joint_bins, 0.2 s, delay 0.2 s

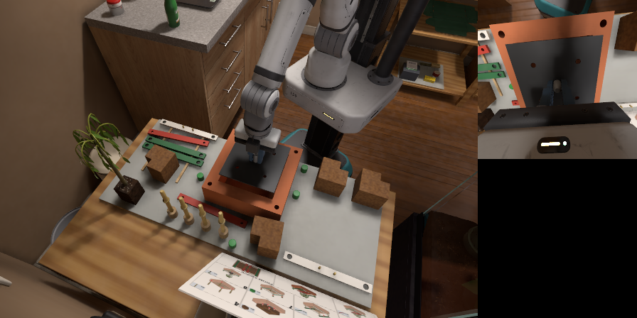R joints -11 25 118 0 37 -13, 510 86 151, 0 0 -100, -41 91 0, 15. Torso joints 489. Camera 857 387 797, -39 -42 -82, -72 70 -1

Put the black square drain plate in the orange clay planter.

128 128 128 129 128 127 0 128
